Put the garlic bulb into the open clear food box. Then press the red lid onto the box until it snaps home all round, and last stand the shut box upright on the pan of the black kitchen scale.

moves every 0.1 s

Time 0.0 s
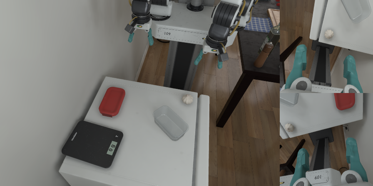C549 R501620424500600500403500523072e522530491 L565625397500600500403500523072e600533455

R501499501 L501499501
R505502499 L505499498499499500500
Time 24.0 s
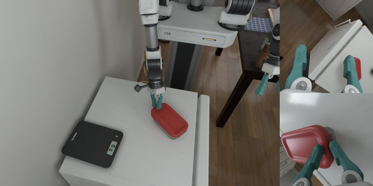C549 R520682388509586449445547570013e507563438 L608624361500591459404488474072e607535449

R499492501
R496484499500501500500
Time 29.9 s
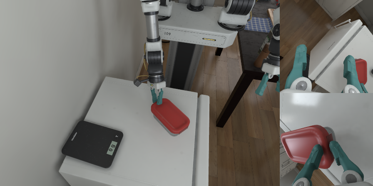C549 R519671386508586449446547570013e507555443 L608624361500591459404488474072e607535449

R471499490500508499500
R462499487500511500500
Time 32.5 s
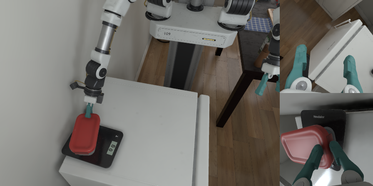C549 R447673371476586456502546589013e488572442 L608624361500591459404488474072e607535449

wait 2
R501502501499500501500
R501506502498500502500
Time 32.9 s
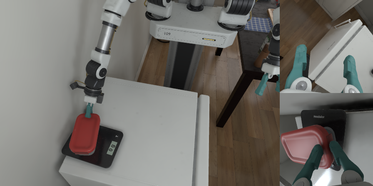C549 R447673371476586455502546589013e488572442 L608624361500591459404488474072e607535449

R500509502
R500510502499499501500
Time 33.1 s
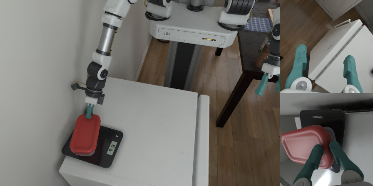C549 R447674371475585455501547588013e488573441 L608624361500591459404488474072e607535449

R500507501
R501505501500500501519
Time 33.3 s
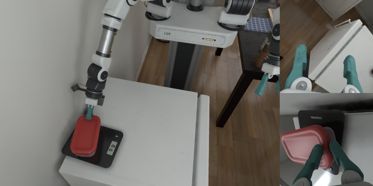C549 R447677371475585454500547588013e487575441 L608624361500591459404488474072e607535449

hold
hold
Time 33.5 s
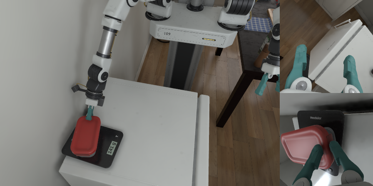C549 R446677371474585455500547588013e488575440 L608624361500591459404488474072e607535449

hold
hold
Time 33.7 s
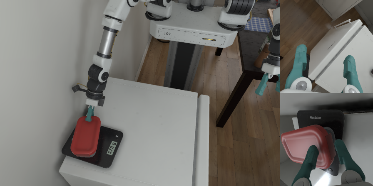C549 R447678371474585455500547588032e488575440 L608624361500591459404488474072e607535449

hold
hold
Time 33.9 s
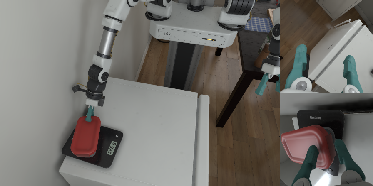C549 R447678371474585455500547588032e488575440 L608624361500591459404488474072e607535449

hold
hold
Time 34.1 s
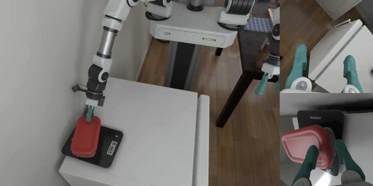C549 R447678371474585454500547588032e488575440 L608624361500591459404488474072e607535449

hold
R500494501
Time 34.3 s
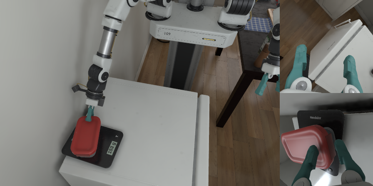C549 R447678371474585454500547588032e488575440 L608624361500591459404488474072e607535449

R500487501
R501476502
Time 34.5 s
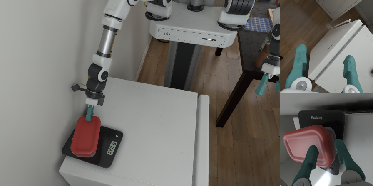C549 R447676371474585454500547588032e488574441 L608624361500591459404488474072e607535449

R503468504500500500540
R507459512
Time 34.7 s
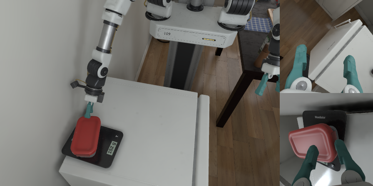C549 R447670372474585454500547588032e489569442 L608624361500591459404488474072e607535449

R512456521
R517455530
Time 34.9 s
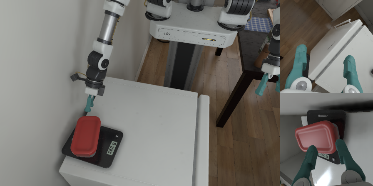C549 R449662375474585454500547588044e492561446 L608625361500591459404488474072e607535449

R519458533
R516467528
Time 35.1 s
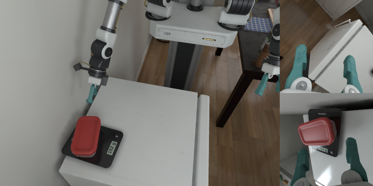C549 R453653381474585454500548588072e495553452 L608624361500591459404488474072e607535449

R511477520
R506489510
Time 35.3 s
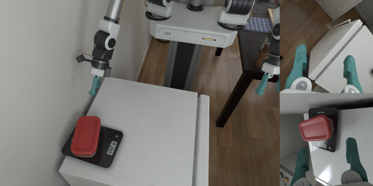C549 R455648385474585454500548588072e497548456 L608624361500591459404488474072e607535449

hold
hold
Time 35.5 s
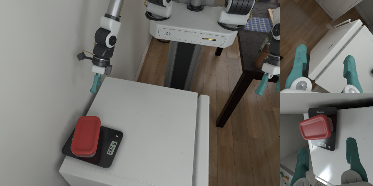C549 R456648386474585454500547588072e498547456 L608624361500591459404488474072e607535449

hold
R501499502
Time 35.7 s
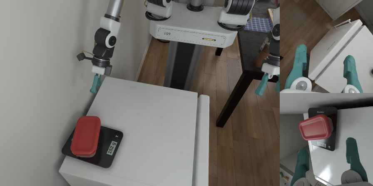C549 R455648386474585454500547588072e498547456 L608625361500591459404488474072e607535449

hold
hold
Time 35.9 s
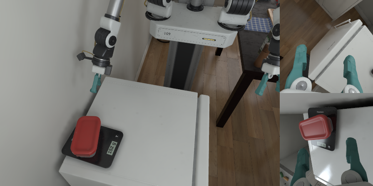C549 R456648386474585454500547588072e498547457 L608624361500591459404488474072e607535449

hold
hold
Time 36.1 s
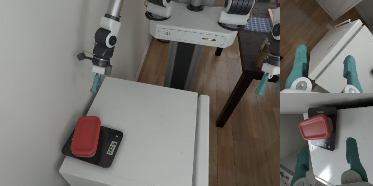C549 R456648386474585454500547588072e498547457 L608624361500591459404488474072e607535449

hold
hold
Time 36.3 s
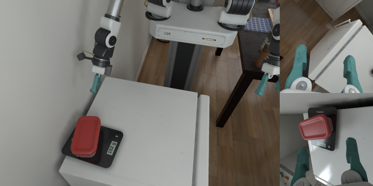C549 R456648386474585454500547588072e498547457 L608624361500591459404488474072e607535449

hold
hold
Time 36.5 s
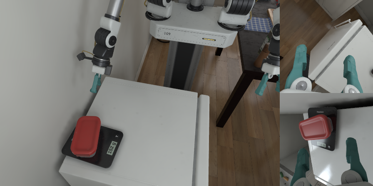C549 R456648386474585454500547588072e498547457 L608624361500591459404488474072e607535449

hold
hold
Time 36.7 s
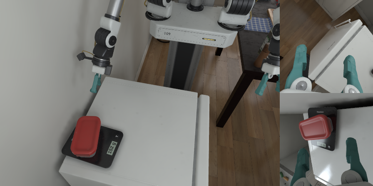C549 R456648386474585454500547588072e498547457 L608624361500591459404488474072e607535449

done
